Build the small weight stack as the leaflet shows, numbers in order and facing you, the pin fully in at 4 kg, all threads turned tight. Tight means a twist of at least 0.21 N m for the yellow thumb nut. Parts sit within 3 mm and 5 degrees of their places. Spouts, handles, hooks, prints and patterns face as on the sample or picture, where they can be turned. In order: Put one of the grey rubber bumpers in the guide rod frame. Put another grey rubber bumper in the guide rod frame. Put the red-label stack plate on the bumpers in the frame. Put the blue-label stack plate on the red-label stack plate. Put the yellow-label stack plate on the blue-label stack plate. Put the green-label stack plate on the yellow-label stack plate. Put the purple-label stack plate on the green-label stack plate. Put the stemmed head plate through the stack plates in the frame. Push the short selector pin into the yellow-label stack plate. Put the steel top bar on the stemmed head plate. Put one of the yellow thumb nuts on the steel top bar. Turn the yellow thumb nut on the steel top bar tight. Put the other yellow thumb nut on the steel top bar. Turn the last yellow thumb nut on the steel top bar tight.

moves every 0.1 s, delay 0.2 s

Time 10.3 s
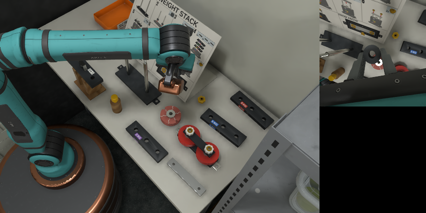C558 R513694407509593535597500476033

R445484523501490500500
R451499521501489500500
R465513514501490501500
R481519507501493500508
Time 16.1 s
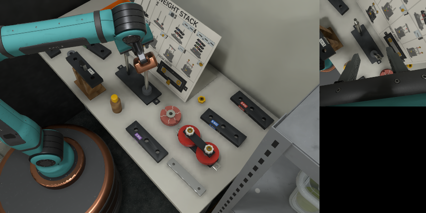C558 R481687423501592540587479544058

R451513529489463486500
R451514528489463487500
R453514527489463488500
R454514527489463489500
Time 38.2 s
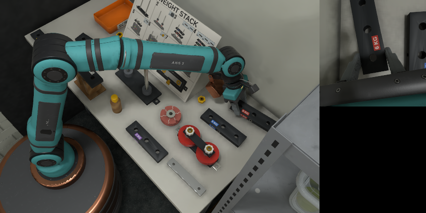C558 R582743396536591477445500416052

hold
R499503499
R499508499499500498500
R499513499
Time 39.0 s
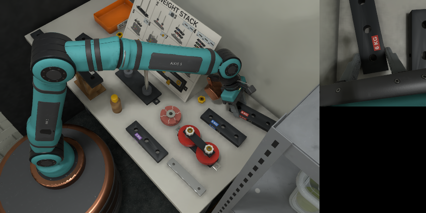C558 R582747396538589476445500416063

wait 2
R500500499
R507500495
R515499489
R524499484
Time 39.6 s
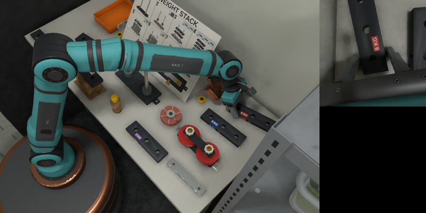C558 R582748396537590476445500416063

R527499481
R525500483
R519501485
R511500491
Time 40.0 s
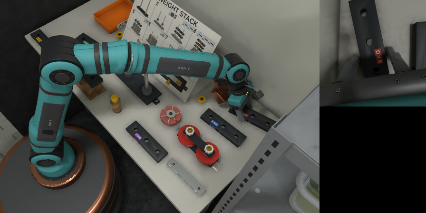C558 R590748391537590476445500416063

hold
hold
hold
hold
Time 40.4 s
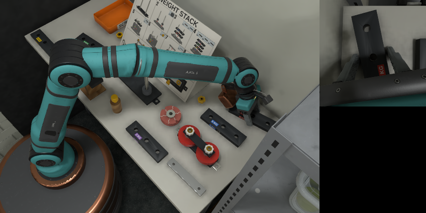C558 R594748388537590476445500416063

R498500501500500500473
R497500501
hold
hold
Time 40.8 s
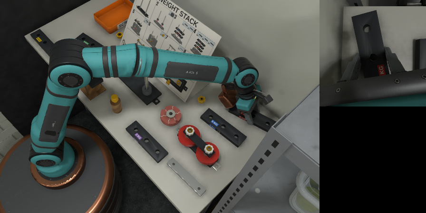C558 R594748388537590476445500416052

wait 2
R498488501
R498474501
R498454500
R498438500
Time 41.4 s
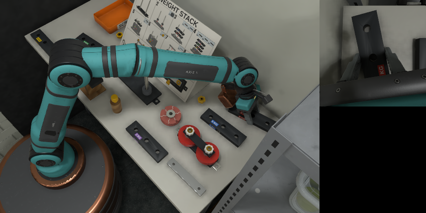C558 R594746388536590476445500416052

R497427500
R497425501
R492426502
R484430505
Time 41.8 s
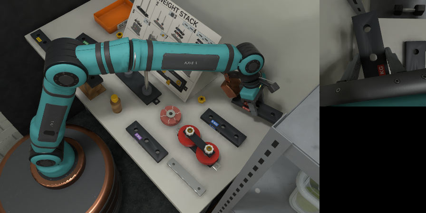C558 R593725388536590476445500416052

R471438510
R459447515
R447462519
R439474521500501500500
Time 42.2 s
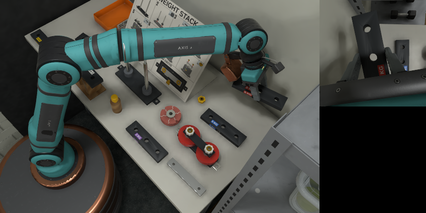C558 R586704391536590476445500416052

R435484522500503500500
R434489523500505500500
R433491523500507500500
R433492523500507500500
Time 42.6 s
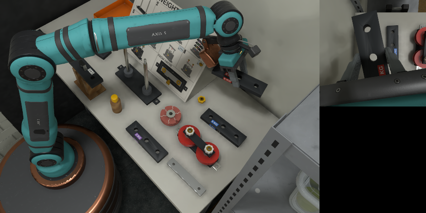C558 R565697398536590475443500418052

R432491524500507500500
R433491523500506500500
R433491524501506500500
R433491523501507500500
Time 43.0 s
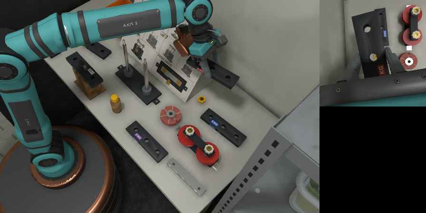C558 R543695406534590472436500423052

R433492523500507500500
R433492523500507500500
R433492524500506500500
R433491524500506500500
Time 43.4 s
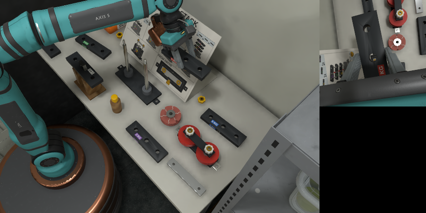C558 R521693414532590470430500428052

R433491523500505500500
R434491523500504500500
R436492523
R440494522
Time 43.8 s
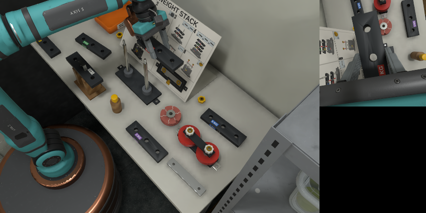C558 R499690422530590468426500433052

R454502517
R470509511
R486510505
hold
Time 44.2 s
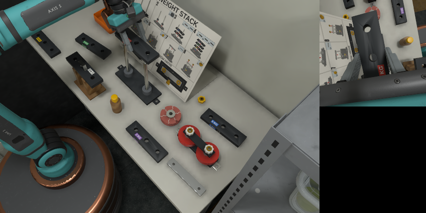C558 R482690428530590468426501433052

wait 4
R499498500
R499499500
hold
hold
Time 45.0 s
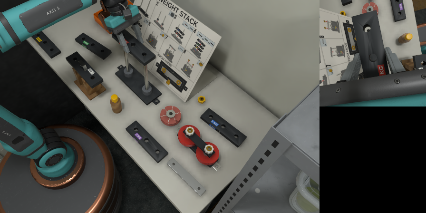C558 R481692428529590468426500433052

hold
R499504499
R499510499499501499500
R498515500
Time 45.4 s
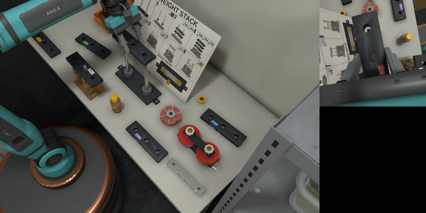C558 R481693428529590468426500433052

R497514501
R497512502500500500500
R497508501
R498505500
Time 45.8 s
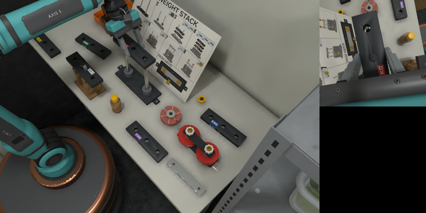C558 R481698429530589467425500434052

hold
hold
hold
hold
